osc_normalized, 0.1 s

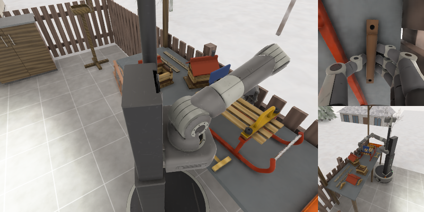R 590 418 27, 0 0 -100, 97 23 0, 17, tips 0 -21 175, 30 19 178, 0 19 178, -30 20 178. Base. Camera -82 -394 867, 7 72 -69, 99 -11 -2

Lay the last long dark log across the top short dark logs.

[0.000, 0.000, 0.044, 0.000, 0.000, 0.000, 0.96, 0.000, 0.000, 0.000, 0.000, 0.000, 0.000, 0.000, 0.000, 0.000, 0.000, 0.000, 0.000, 0.000, 0.000, 0.000]
